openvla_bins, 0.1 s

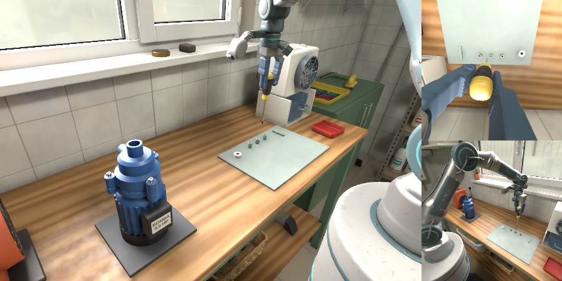R 194 -202 913, -2 85 52, -89 23 -40, 29. Base. Camera 539, 3 -86 -50

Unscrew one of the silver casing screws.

120 123 112 128 105 114 0 128 128 128
